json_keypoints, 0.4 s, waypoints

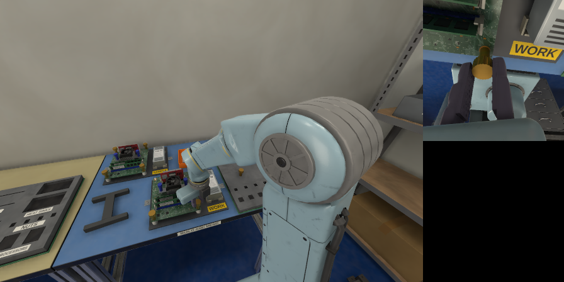R 385 100 47, 0 0 -100, 36 -93 0, 22. Camera 26 160 526, 82 -23 -53, -28 -96 0
{"arm": {"points": [384.7, 99.7, 166.7, 377.5, 119.2, 46.7, 392.7, 80.5, 46.7]}}

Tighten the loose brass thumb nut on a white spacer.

{"arm": {"points": [384.5, 99.6, 166.7, 374.9, 126.5, 46.8, 394.9, 73.0, 46.7]}}
